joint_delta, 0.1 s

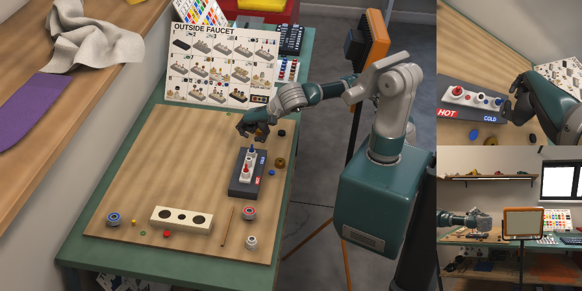R joints 77 70 -75 128 -127 71 -123, 501 -200 116, 8 -1 -100, 99 9 8, 9, tips 17 30 106, 18 64 108, 7 43 74, -10 40 66, -21 39 59. Torso joints 682. Base. Camera -155 1036 1152, 43 -67 -60, -85 -53 0

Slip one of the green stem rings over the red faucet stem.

R499509503455519469453505t500496500i499503500m499500500r500500500l500500500 B500500500
